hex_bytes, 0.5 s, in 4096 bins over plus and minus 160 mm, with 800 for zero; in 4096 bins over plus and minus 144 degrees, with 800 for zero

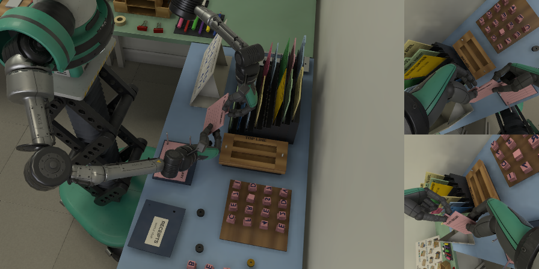R 36 1035 826, 16 3 99, 74 66 -14, 0, tips 15 38 124, 24 52 126, 6 53 125, -10 40 58, -21 40 53. L 86 986 861, -62 77 11, -76 -63 13, 9, tips 14 -35 124, 23 -58 125, 6 -59 125, -10 -42 56, -22 -41 51. Base. Camera 1184, 0 79 61, 100 0 0

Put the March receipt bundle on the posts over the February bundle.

800800800800800800FFF8008008008008008008008008007F58147EE8008008007FC7FB75C800800800D6B80D80A80080080080080080080080381485280080D855800800800
